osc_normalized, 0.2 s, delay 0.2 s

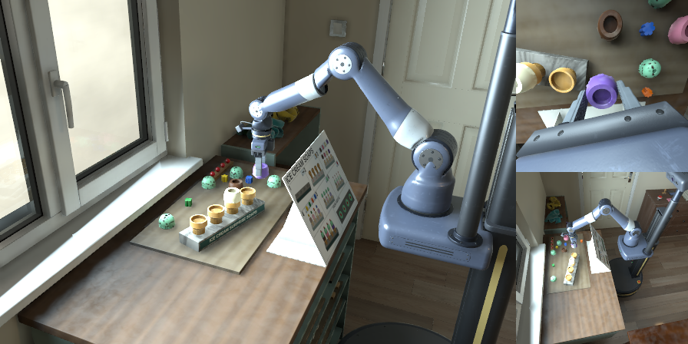R 622 -49 143, 0 -1 -100, 18 -98 1, 55. Base. Camera 34 1418 900, 34 -83 -44, -92 -39 2

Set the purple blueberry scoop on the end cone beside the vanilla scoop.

[0.021, 0.176, -0.038, -0.006, 0.002, 0.088, 0.06, 0.000, 0.000, 0.000]
